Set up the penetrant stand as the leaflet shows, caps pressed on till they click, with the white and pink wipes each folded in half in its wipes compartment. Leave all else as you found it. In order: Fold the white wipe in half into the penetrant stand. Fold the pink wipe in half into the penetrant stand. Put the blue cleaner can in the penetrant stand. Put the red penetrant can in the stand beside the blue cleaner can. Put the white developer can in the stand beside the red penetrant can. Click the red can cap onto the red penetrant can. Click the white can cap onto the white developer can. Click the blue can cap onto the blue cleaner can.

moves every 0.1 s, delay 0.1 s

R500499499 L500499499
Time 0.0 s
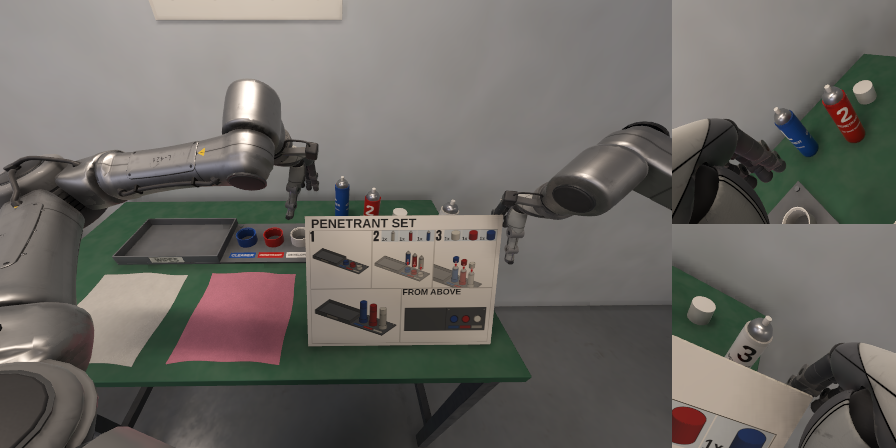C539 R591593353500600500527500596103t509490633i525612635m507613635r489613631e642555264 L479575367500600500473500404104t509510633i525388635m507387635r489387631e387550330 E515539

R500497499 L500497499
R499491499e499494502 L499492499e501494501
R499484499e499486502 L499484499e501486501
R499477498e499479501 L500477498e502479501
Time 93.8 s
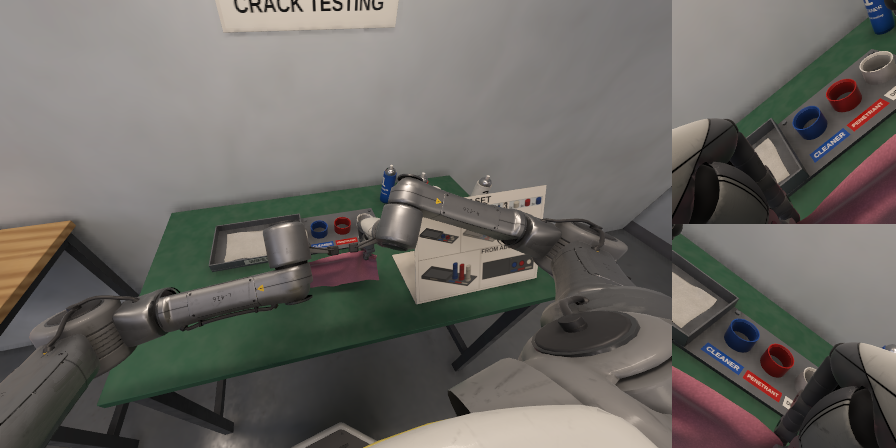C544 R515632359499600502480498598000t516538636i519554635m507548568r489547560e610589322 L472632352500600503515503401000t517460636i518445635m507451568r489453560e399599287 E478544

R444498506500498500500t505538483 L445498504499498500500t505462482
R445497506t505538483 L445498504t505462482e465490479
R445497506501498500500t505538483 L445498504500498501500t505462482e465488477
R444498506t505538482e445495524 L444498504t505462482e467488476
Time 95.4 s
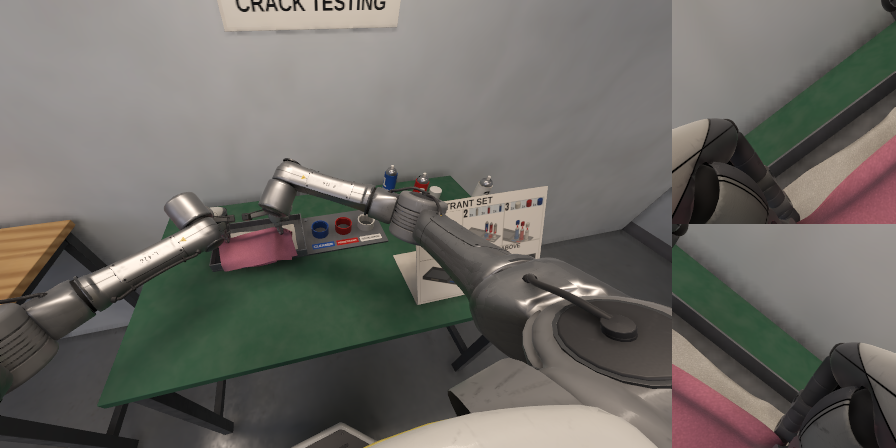C545 R451647397501600501475499597000t516538636i519554635m507548568r489547560e543589346 L409647387500600500520500402000t517460636i518445635m507451568r489453560e379589278 E478544

R496522527t505538483 L496521526t505462482
R497521525t505538483e478495498 L497520524t505462482
R498518522t505538483 L498518521t505462482
R499514518t505538483 L498514517t505462482
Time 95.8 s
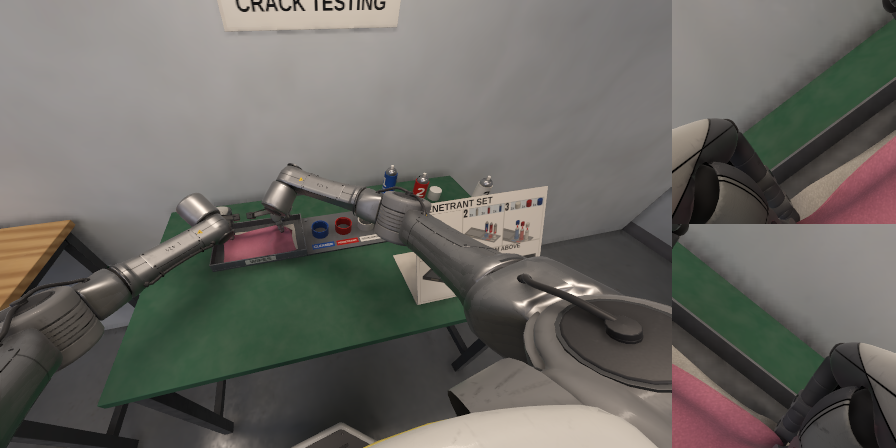C545 R448655407501600501475499597000t516538636i519554635m507548568r489547560e534588345 L406655397500600501520501402000t517460636i518445635m507451568r489453560e390591286 E478544

R499512514t505538483 L499511513t505462482
R500508511t505536484i506468482 L500508509t504465484i506532483m500500501
R501503505t502522491i502483492m500500504r500498503 L501503504t502479491i503517492m500501504r500502504
Rt500502497i499506499m500500508r500497507 Lt500500497i499491500m500502508r500501505
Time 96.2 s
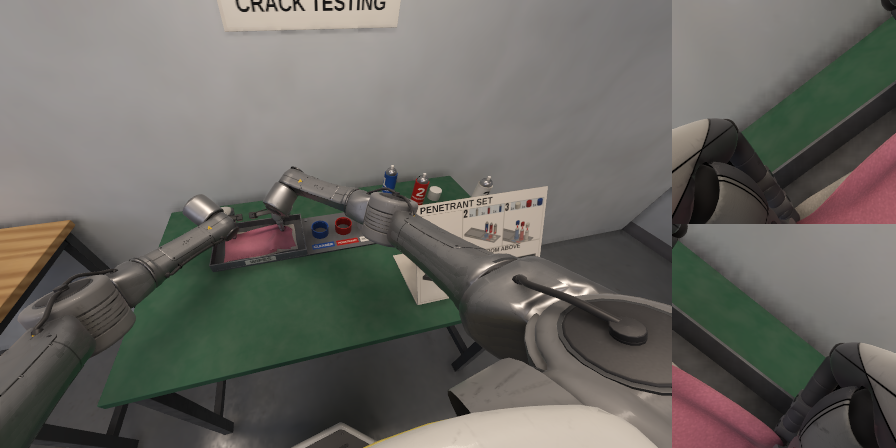C545 R447661414500600501475499597000t516538636i519554635m507548568r489547560e527588344 L405662404500600501520501402000t517460636i518445635m507452568r489453560e400591291 E478544

Rt499492499i497519501m499501508r500498506 L502497498501500500500t498510499i497482501m500501507r500503508
Rt498489499i494520500m500499508r500499506 Lt498512499i496482499m500500507r500501506
Ri496515500m500499505r500499505 L501499498i498488500m500500506r500501505
Rt499496500i499503499m500500502 Lt499504500i499497499m500501504r500501503
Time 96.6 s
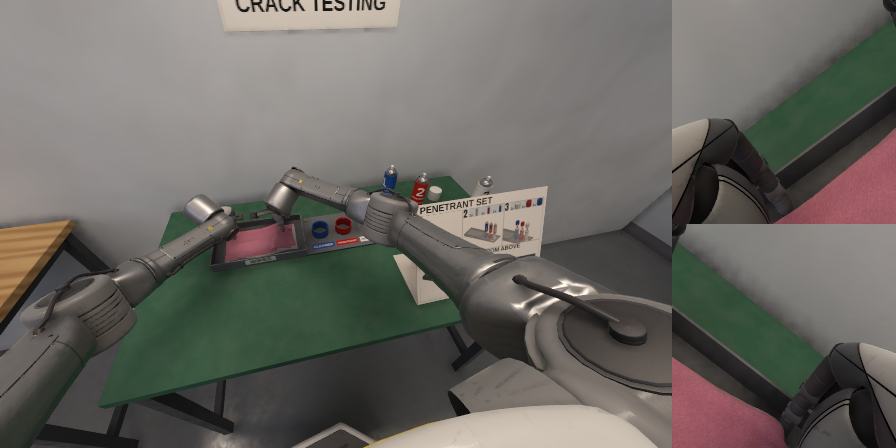C545 R447661414500600502475498597011t515532634i516571636m507548578r489544568e527588344 L405661404500600502520502402011t515468634i516429635m507453577r489456569e400591291 E478544

Ri500499500m500500501 Lm500500502r500501502
Li500501500
Rt500501500i500499500 L501498498
Ri500499500
R501498498 L502497498
hold
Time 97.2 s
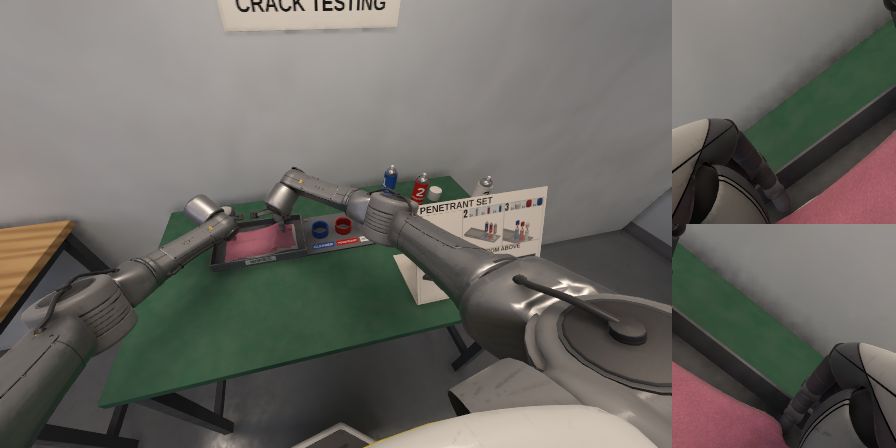C545 R447661414500600502475498597013t515530634i516572635m507547580r489543571e527588344 L405661404500600502520502402013t515470634i516428635m507453580r489457571e401591292 E478544

L501498497
hold
hold
R501487498 L500489498
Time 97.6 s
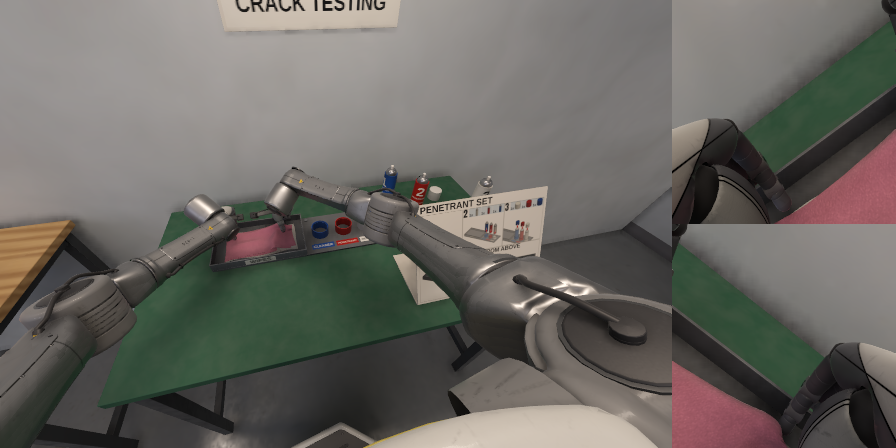C545 R447661414500600502475498597013t515530634i516572635m507547580r489543571e527588344 L405661404500600502520502402013t515470634i516428635m507453580r489457571e400591291 E478544

R501474498t500498500i500502500 L500479498t500503500i500497500
R502461498t499494500i500505500 L501469495t499506500i500494500
R503454496t498491500i500509500 L502466491t498509500i500491500e483486497
R507447492t498489500i500511500 L502470481t498510500i500489500e476490491
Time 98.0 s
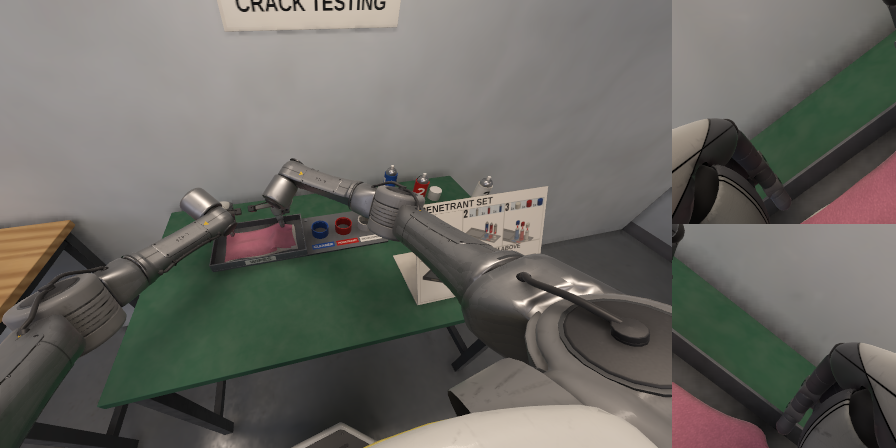C545 R448652414500600502475498597016t515528634i516573635m507547580r489543571e531584346 L405654404500600502520502402017t515473634i516426635m507453580r489457571e396589290 E478544

R512445487t498489500i500511500 L504478471t498511500i500489500e472496483
R516443484t498489500i500511500 L506487460t498511500i500489500
R518442483t498489500i500511500e523478508 L507492455t498511500i500489500
R519446483t499492500i500508500e520480506 L506498455
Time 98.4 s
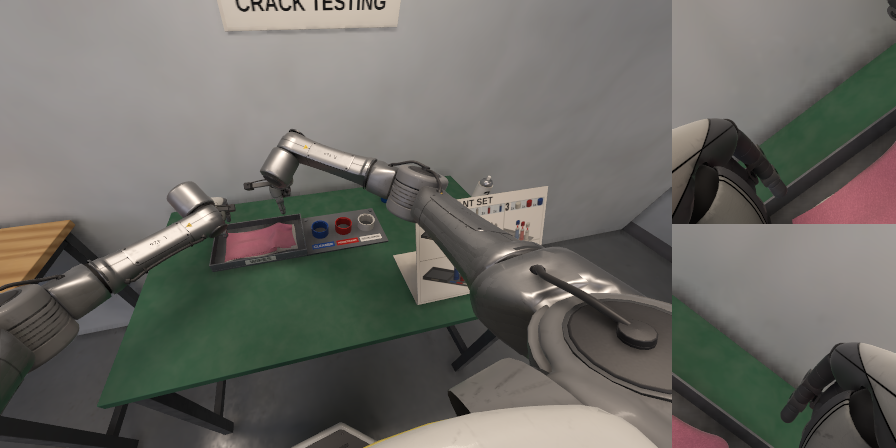C545 R452629409499600503475497597035t513515634i516587635m507547580r489543571e541575351 L407643393499600503520503402036t513485634i516412635m507453580r489457571e383587282 E478544

R516451484t499495500 L505500459
R512462488 L504501468
R509475492 L504501477
R505487496 L503501488
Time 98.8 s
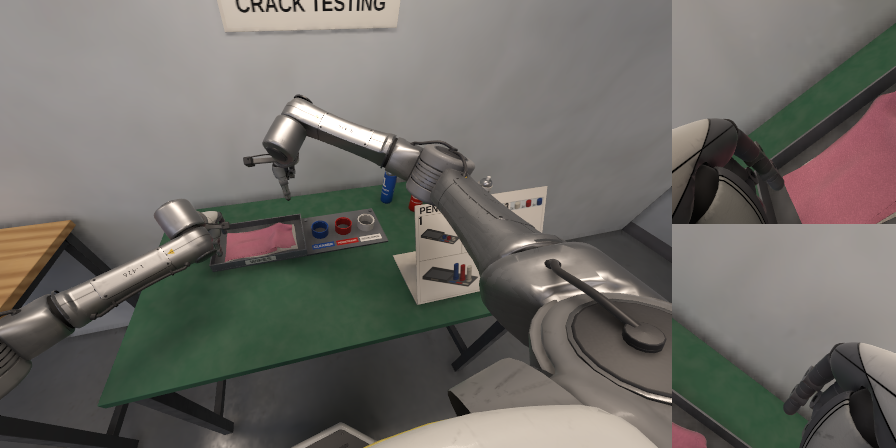C544 R458610404499600503475497597047t511507634i516594636m507547580r489543571e550566353 L409643378499600503520503402048t511493634i516405635m507453580r489457571e373590271 E478544

hold
R500499499
hold
L500498498
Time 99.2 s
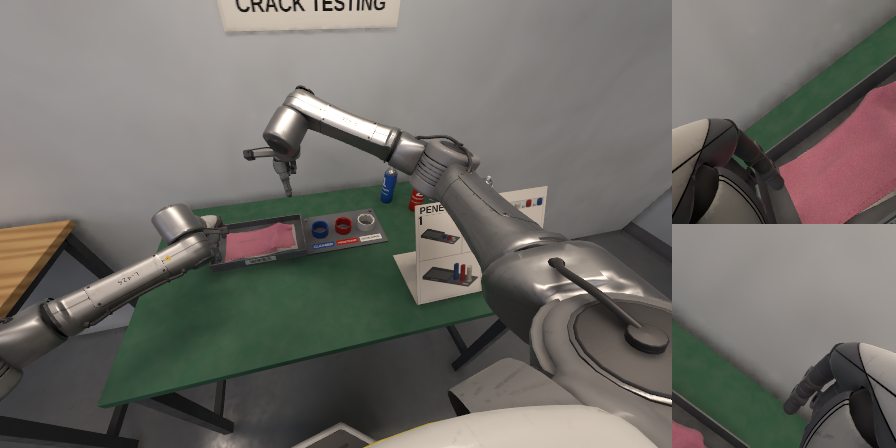C544 R460606403500600502475498597048t511507634i516595636m507547580r489543571e551564353 L409643374500600502520502402048t511493634i516405635m507453580r489457571e372591269 E478544

hold
R499505499
R495516500498500500500
R490530501496500499500
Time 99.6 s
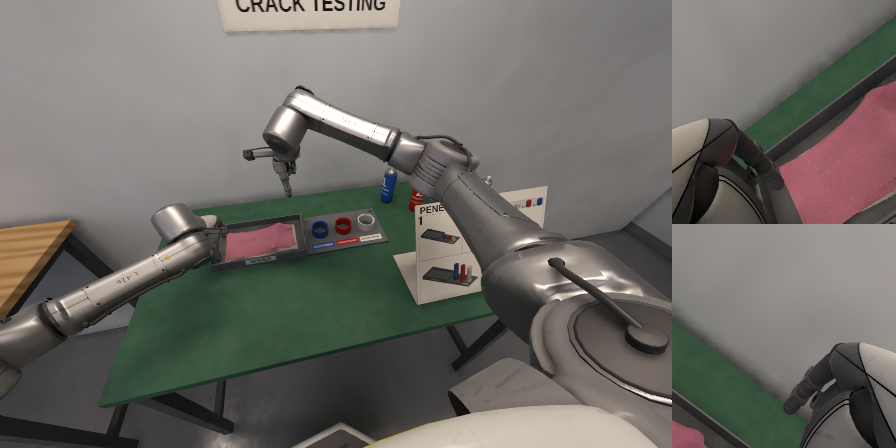C544 R459606403500600502475498597048t511507634i516595636m507547580r489543571e551565354 L409643373500600502520502402048t511493634i516405635m507453580r489457571e372591269 E478544

R485543503495501498500e474521495
R481552503495501499500e471527492
R480557503495501499500e466527490
R482557502495501499500e464524489 L501499499
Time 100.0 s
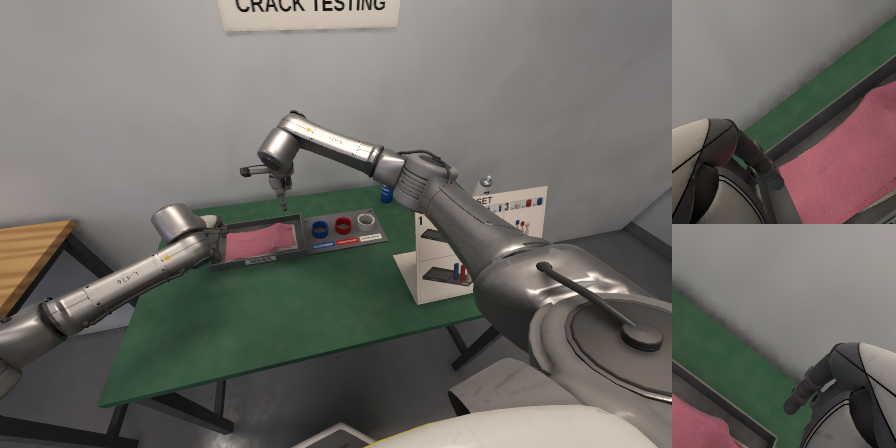C544 R454621404502600495475505597048t511507634i516595636m507547580r489543571e542573352 L409643374500600502520502402048t511493634i516405635m507453580r489457571e372591269 E478544

R483553502495501499500e463521487
R487546501497501499500
R493535500499501500500
R497526500
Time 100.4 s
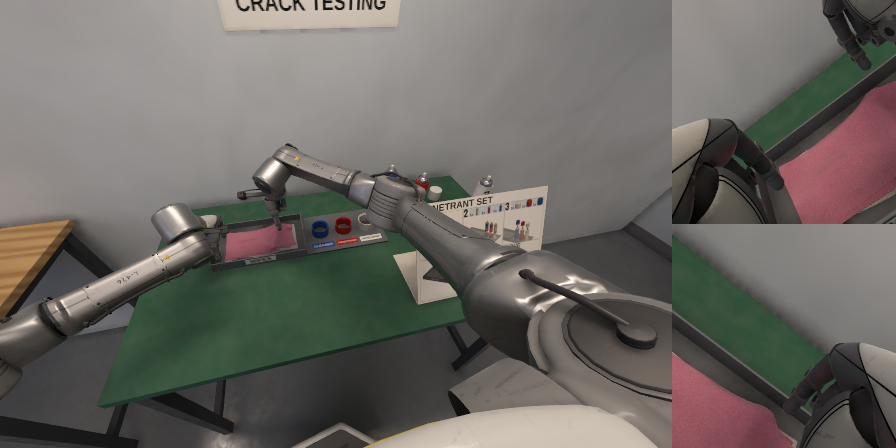C545 R446647405504599486477515596048t511507634i516595636m507547580r489543571e528581347 L410643373500600502520502402048t511493634i516405635m507453580r489457571e372591269 E478544

R500521500500500501500
R502519500
R502518500
R504513500
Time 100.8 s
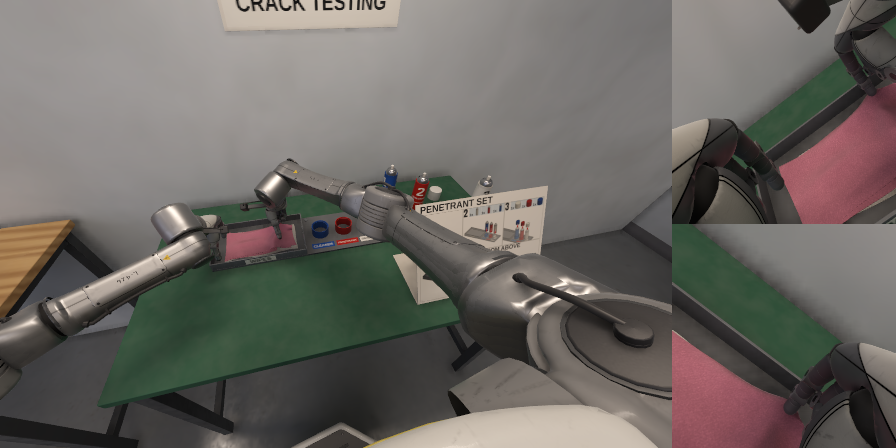C544 R445657405504599485477516596048t511507634i516595636m507547580r489543571e523585344 L409643374500600502520502402048t511493634i516405635m507453580r489457571e372591269 E478544

R509505500
R513499501
R515497501
R516497501
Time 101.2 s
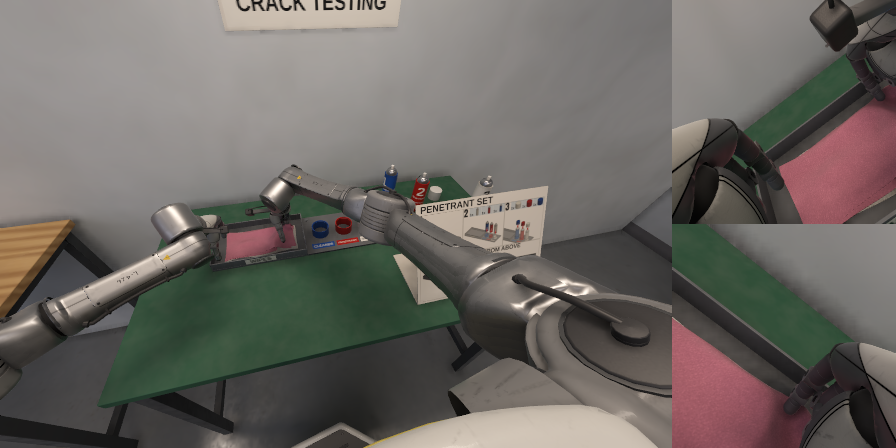C544 R448661406504599485477515596048t511507634i516595636m507547580r489543571e526587344 L410643374500600502520502402048t511493634i516405635m507453580r489457571e372591269 E478544

R516497501
R513490500
R510479499
R507470498
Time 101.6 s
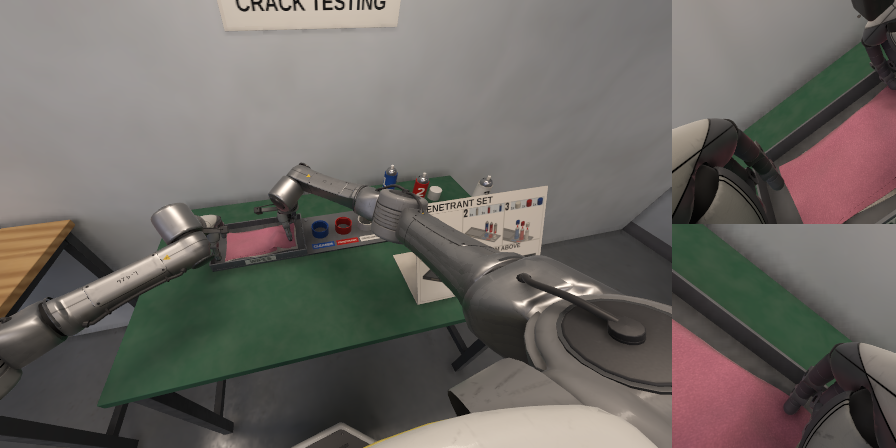C545 R454659407503599485477515596048t511507634i516595636m507547580r489543571e533587346 L409643373500600502520502402048t511493634i516405635m507453580r489457571e372591269 E478544

R505465497501500500500e508490505
R505458496502500500500
R506450494504499501500
R506443493505499501500
